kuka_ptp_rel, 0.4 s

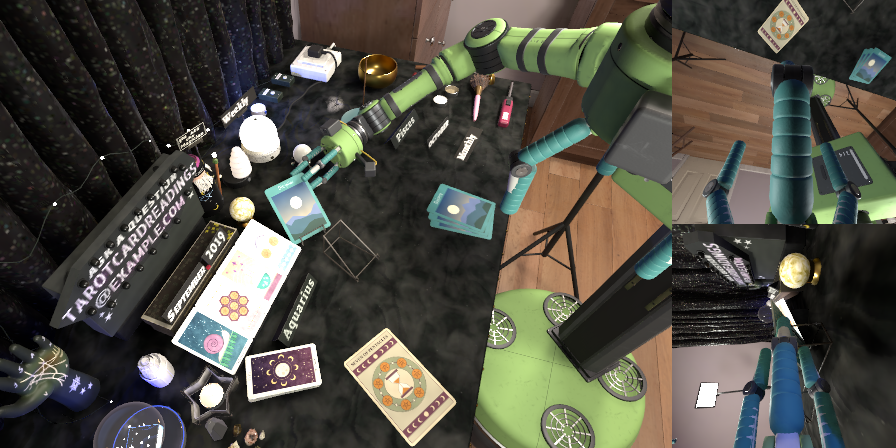R joints 13 72 -40 73 23 34 102, 562 -464 73, 92 37 -14, 11 -57 -82, 39. L joints 144 -6 -132 42 -24 107 -143, 477 18 456, 0 0 -100, 0 -100 0, 102. Torso joints 651. Camera 733 127 715, -23 -56 -80, -91 40 -2

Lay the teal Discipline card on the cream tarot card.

R: PTP_REL {A1 0.42, A2 -0.16, A3 -0.23, A4 -0.31, A5 -0.37, A6 0.04, A7 0.38}
R: GRIP(0.0)
L: PTP_REL {A1 -0.09, A2 -0.06, A3 -0.02, A4 -0.17, A5 -0.02, A6 0.06, A7 -0.05}
